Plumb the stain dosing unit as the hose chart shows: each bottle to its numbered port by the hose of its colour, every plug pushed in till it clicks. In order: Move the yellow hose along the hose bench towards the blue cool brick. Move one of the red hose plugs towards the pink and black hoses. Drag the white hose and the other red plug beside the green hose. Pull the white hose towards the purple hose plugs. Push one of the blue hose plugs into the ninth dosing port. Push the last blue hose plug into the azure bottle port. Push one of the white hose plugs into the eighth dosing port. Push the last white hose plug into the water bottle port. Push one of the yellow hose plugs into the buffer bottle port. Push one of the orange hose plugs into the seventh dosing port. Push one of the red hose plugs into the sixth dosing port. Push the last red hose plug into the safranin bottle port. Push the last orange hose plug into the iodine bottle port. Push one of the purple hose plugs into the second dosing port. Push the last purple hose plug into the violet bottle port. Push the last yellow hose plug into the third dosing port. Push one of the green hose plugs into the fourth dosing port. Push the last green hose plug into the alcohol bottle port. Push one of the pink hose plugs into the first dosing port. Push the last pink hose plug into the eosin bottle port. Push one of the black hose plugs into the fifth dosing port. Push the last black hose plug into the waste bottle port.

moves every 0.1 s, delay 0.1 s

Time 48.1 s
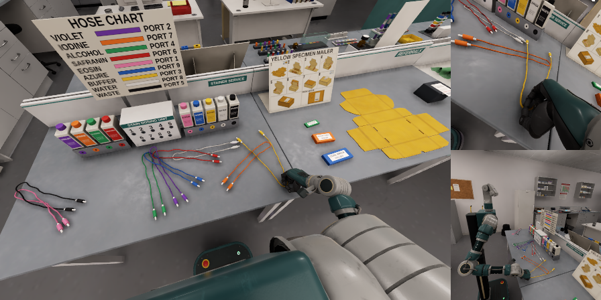C556 R566672317481598492467502594000t518538607i519551608m507546563r490543555l478542550e585616217 E485556

R499500500
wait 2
R498501500
R498501501
hold
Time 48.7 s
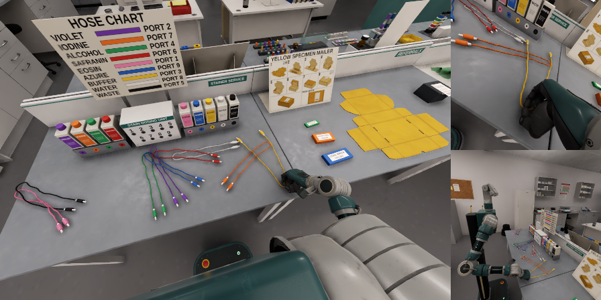C556 R566672317481598492467502594000t518538607i519551608m507546563r490543555l478542550e585616217 E485556

Rt501512493i502490493
Rt501513492i503488492
Rt501515491i503487491
Rt501517489i503486489
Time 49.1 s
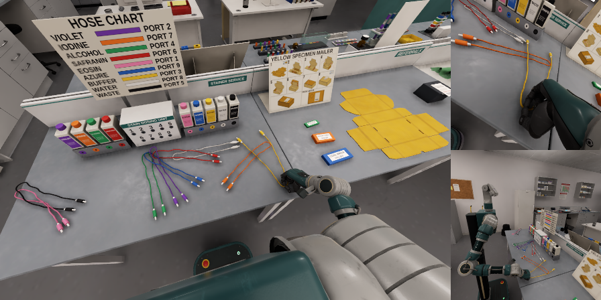C556 R566672317481598492467502594000t518538607i519551608m507546563r490543555l478542550e585616218 E485556

Rt502518488i504484488
Rt502519488
hold
R499500500t501515492i502488492m500499501r500500501l500500501
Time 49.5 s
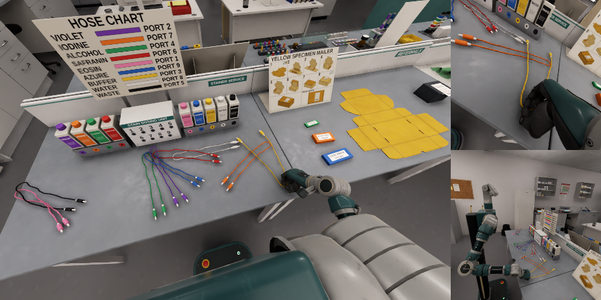C556 R566672317481598492467502594000t518538607i519551608m507546563r490543555l478542550e585616218 E485556

R499499500t498497505i499506505m500500502r500499504l501498503
R499498500t496478511i497525510m500497507r500497509l501498505
R499498500t496472510i495535510m500499508r500498505l501498507
R499500499t495467508i496535507
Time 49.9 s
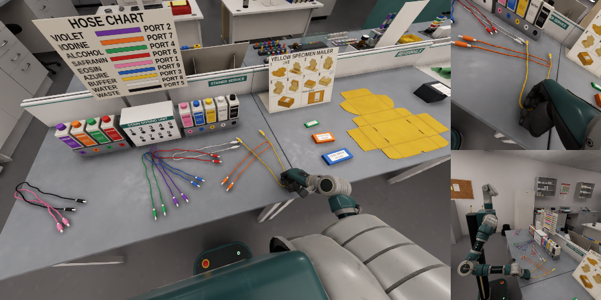C556 R566670317481598492467501594005t517532613i518562615m507543567r490541562l479540554e585616218 E485556

R500503498t495469504i497528503m500501505r500500502l500500504
R500503498t495474501i498521501r500499503
R500501498t496479499i499512499r500500502
R500499497i500504499r500500502
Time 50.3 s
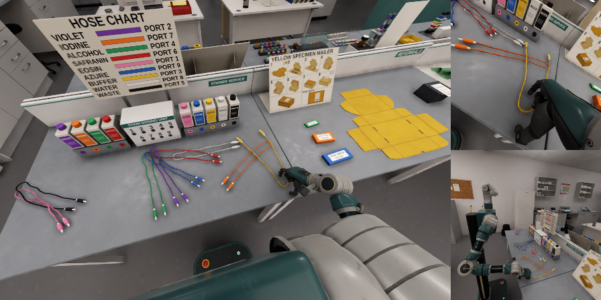C556 R566669318482598492467502594054t513501619i514597620m507544574r490540565l478539559e586615218 E485556

R499495498t499497499i500499500
R498490500t503511501i500493501
R498488500t504514502i501490501
R499485500t502511501i501491500
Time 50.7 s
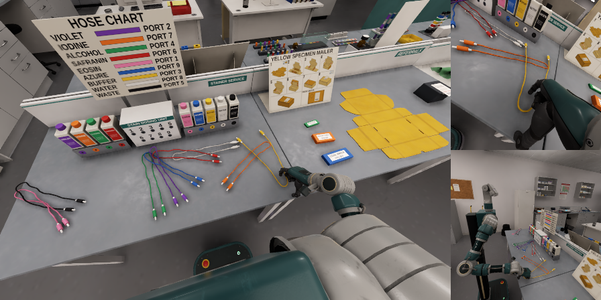C556 R566666317481598492467502594055t512499618i514594620m507544574r490540566l478539560e586615217 E485556

R499480500i501494500
R499474500t501502500
R499471499
R500473499t500501500e506496501
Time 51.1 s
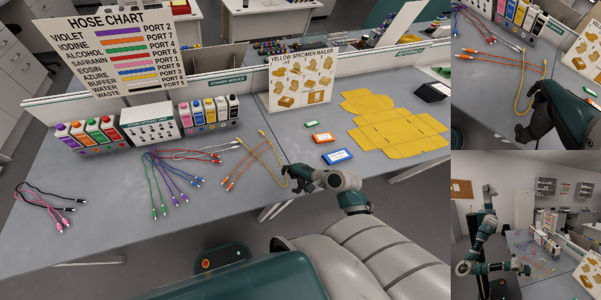C556 R566658317481598492467502594044t514507619i515587620m507544574r490540566l478539560e588613217 E485556

R499477500t500500499
R499485501
R499493500t501500500
hold
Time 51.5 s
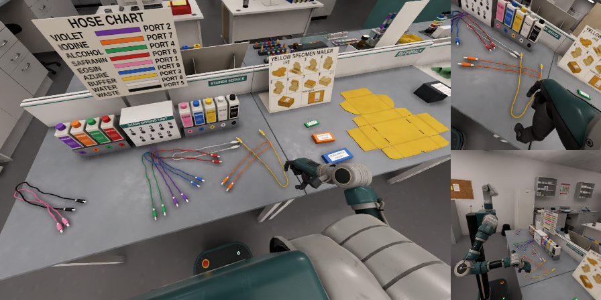C556 R566650317481598492467502594043t515507618i515587620m507544574r490540566l478539560e590611218 E485556

hold
R499500500
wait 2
R495500501500501500500t500500499i500499499
R477500508500504501500t500502500i500497500
R456501515500508501500t500509499i500491499m500500498r500500498l501500498
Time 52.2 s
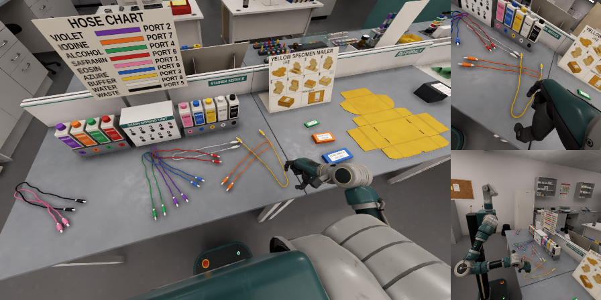C556 R565650317481598492467502594042t515508619i515586619m507544574r490540566l478539560e590611218 E485556

R441502520500511500500t500502500i500498500m500499500r501500500l501500500
R435502521500512500500t500507499i500494499m500499498r500500499l500500499e460534526
R434502522500513500500t500510499i501490499m500500497r500500497l500500497
R435502522500514500500t501513498i502488498m500500497l501500497
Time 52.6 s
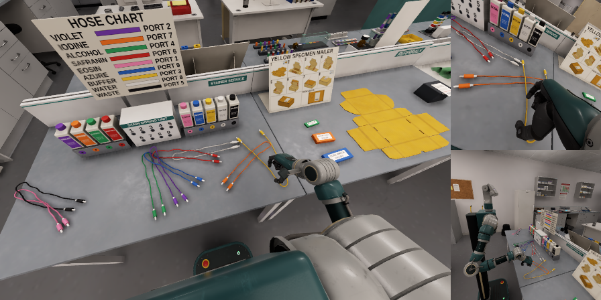C556 R545651324480598494480502598034t515513618i515581619m507543573r491540565l479539559e580622226 E485556

R436501522501514500500t501508498i501493498m500500497r500500497
R436501521501514500500t500487499i499513500m500500504r500500502l500500502e456518532
R436502521500513500500t498485500r500501503l500500502e471510538
R439504520500512500500i499512500r500501503e481505542
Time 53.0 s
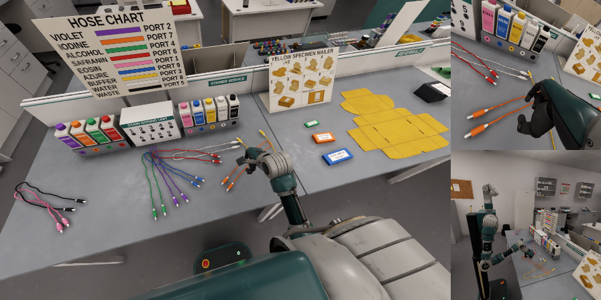C556 R519651333478598498500502600021t516521617i516573617m507543570r490540562l479539556e559633238 E485556

R451508516500509500500t499496500r500500502l500500502e489501536
R465512510500506500500t501498500e492500524
R482509504t500499500e495500510
R493504500501501500500t499500500e497500502
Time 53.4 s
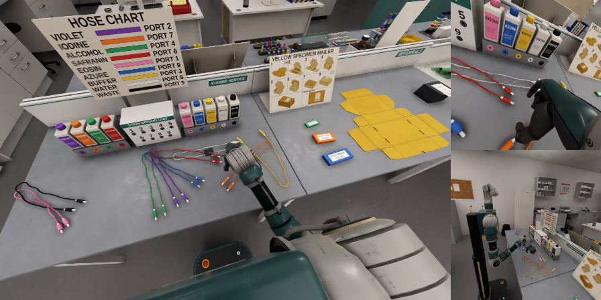C556 R499655340479598501513502599040t514509617i515585617m507544574r490540566l479539559e553634252 E485556

Rt500500499
hold
Rt501500500
hold
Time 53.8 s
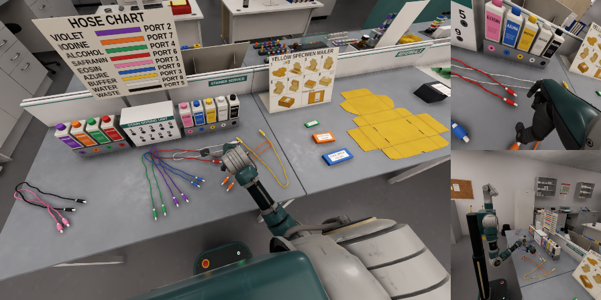C556 R497656341479598501514502599040t515509616i515585617m507544574r490540566l479539560e552634252 E485556

hold
hold
hold
R500499498
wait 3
R487508500e497500505
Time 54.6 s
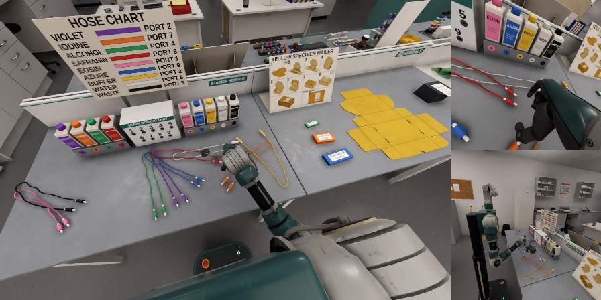C556 R498656341479598501514502599040t515509617i515585617m507544574r490540566l479539560e553634252 E485556

R476517502500499500500e498499512
R474522502e496500511
R481520501500499500500e495500506
R488518499e498500502
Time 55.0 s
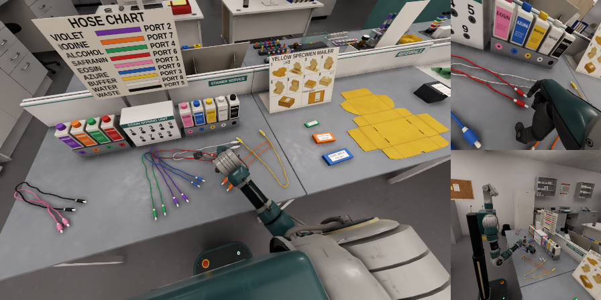C556 R490663342479598501513502599040t515509617i515585617m507544574r490540566l479539560e552634255 E485556

R495515499e503499503
R499513501e504499503
R500510503
R500505506
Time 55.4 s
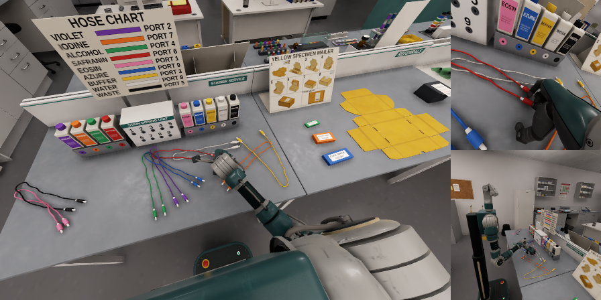C556 R488669342479598501513502599040t515509617i515585617m507544574r490540566l479539560e551634257 E485556

R501502509
R501500510
R501500509
R500500505
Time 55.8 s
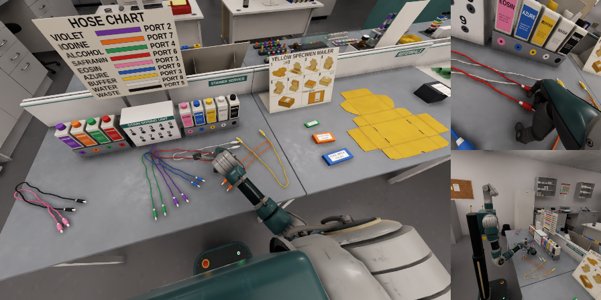C556 R489670346479598501513502599040t515509617i515585617m507544574r490540566l479539560e551633259 E485556

hold
hold
hold
R500502499t500505492i500495492
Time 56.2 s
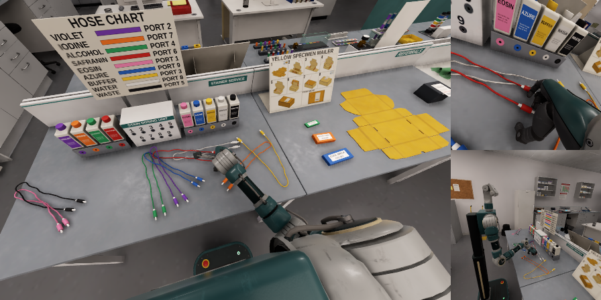C556 R489670347479598501513502599040t515509617i515585617m507544574r490540566l479539560e551633260 E485556

R500503499t501511490i501489491
R500504499t501511491i501489492
R499504499t501510496i501490497
R499504499t501509499i501494499
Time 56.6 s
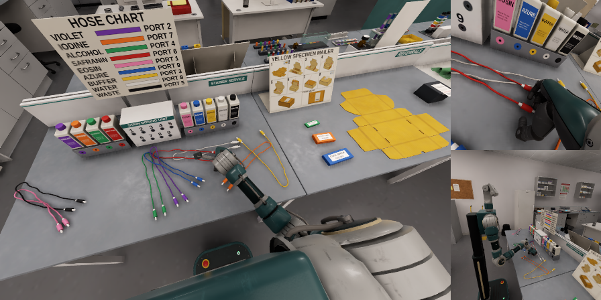C556 R489671347479598501513502599024t516520607i516573608m507544574r490540566l479539560e551633260 E485556

R499502499t501507500i500495500
Rt500498500i500498500
Rt500501498i501494497m500500498r500500498l500500498
Rt500499500i500498500m499500500r499500500l501500500
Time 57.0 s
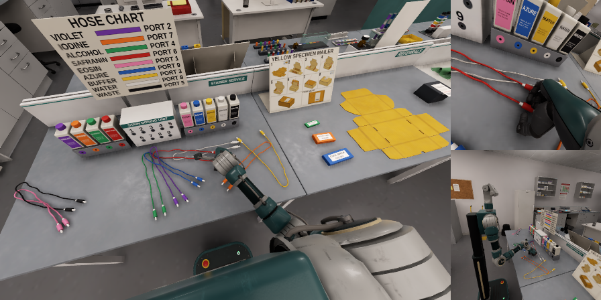C556 R489672347479598501513502599016t517525606i517568608m507544574r490540566l479539560e551633259 E485556

Rt501503500r500500501l500500501
R499500499t500503500i500497500m499500500r500500501l500500501
Rt501510497i502490496m500500497r500500497l500500498
R500502499t500501500i500501500m501500500r499500500l501500500
R500503499t500498501r500500501
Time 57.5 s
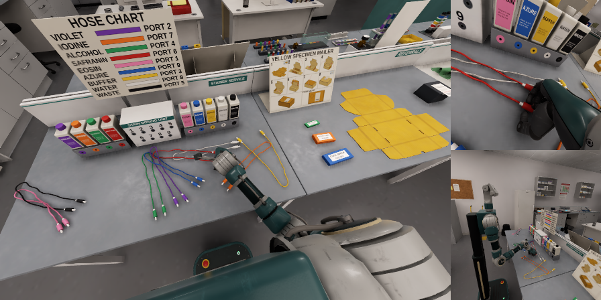C556 R489672347479598501513502599008t517530605i518562606m506543573r490540565l479539559e551633259 E485556

R500503499m500500502l500500501
hold
hold
Rt500498501i499501501m500500501
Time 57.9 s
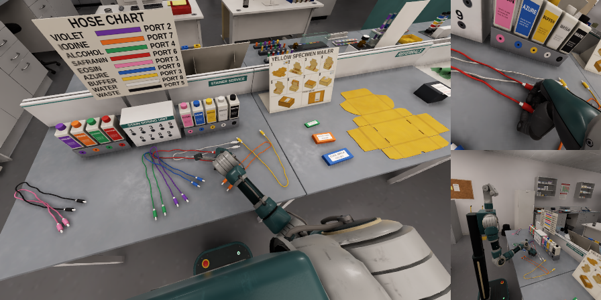C556 R489673347479598501513502599010t517529606i518565607m506543573r490540566l479539559e551633259 E485556

hold
Rm500501502
R499502498t500501501i500498501
R499503498t500504500i500496500m500500501
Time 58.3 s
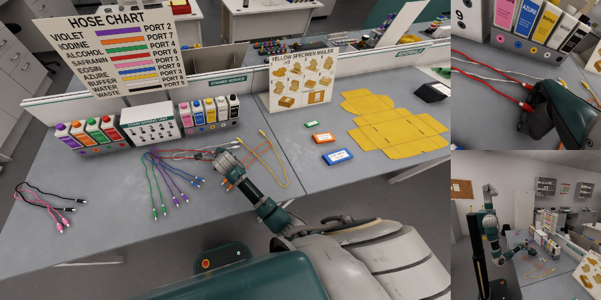C556 R489673347479598501513502599011t517528606i517566607m506543574r490540566l479539559e551633260 E485556

Ri500495500
Rt500504500i501495500
Ri501495500
Rt500502500i501495500
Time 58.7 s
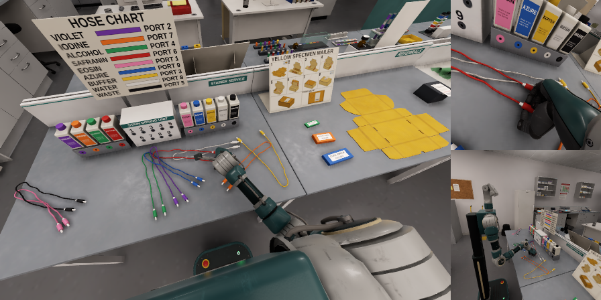C556 R489673347479598501513501599005t518532606i518561607m506543574r490540566l479539559e551633260 E485556

Rt500502500i500501500
Rt500504498i500496498m500500499r500500499l500500499
Rt501510495i501490494m500500497r500500497l500500497
R500497498t502514492i503485491m500500497l501500497
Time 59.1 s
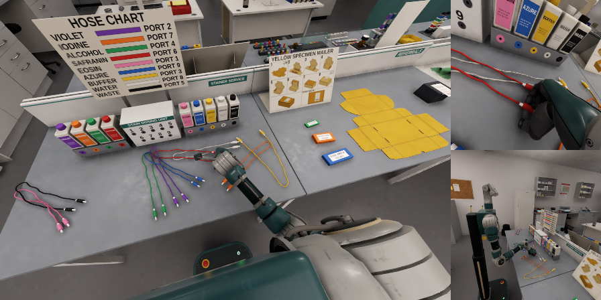C556 R489673347479598501513501599003t518533606i518559607m506543574r490540566l479539559e551633260 E485556

R500489496499501500500i503486492m500500497r500500497
R502480487500507500500t502513494i503487494m500500497r500500497l501501498e501501495
R505474475500515500500t501509497i502491497m500500497l501501498e504501489
R508471461500523500500t500506497i501493497m500500497r500500497l500500498e504502484
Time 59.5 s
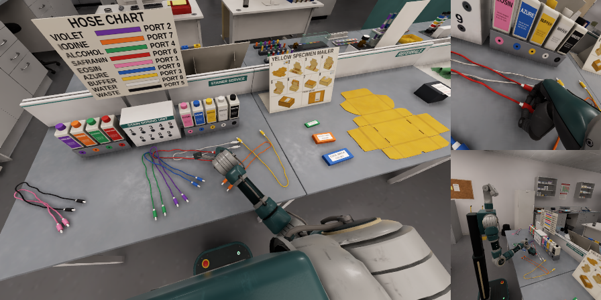C556 R489669345479598501516502599001t518535605i519557607m506543570r490540562l479539556e551634258 E485556

R509470454500527500500t501509496i502491495m500500497r500500497l500500498e500502481
R509473455500527500500t501511494i502489493m500500497l500500498e498502486
R507478463499522500500t502512493i503488492m500500497r500501497l500501498e496501490
R504487478499513499500t502514493i503486492l500501498e496501495
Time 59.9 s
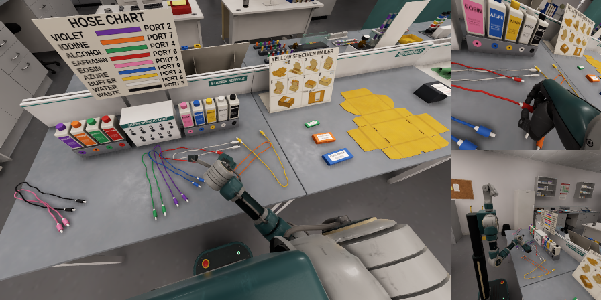C556 R493657330480598509548502587001t518534606i519557608m507544566r490540559l479540553e552634252 E485556

Rt502515492i503485491m500501498
Rr499501499l500501499
Rt501511495i502489494
Rt501506497i501493496m500501499l500501499
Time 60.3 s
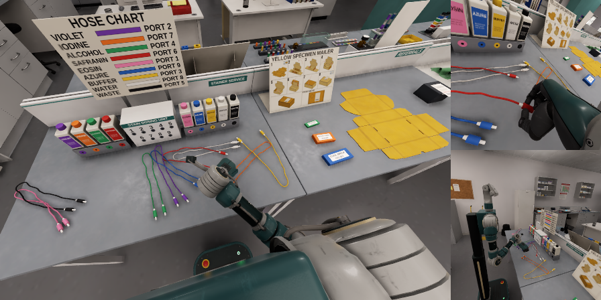C556 R494654324482598511558502581001t518535606i519557607m507544563r490541557l478541551e550635250 E485556

Ri501494497r500502499
hold
hold
hold
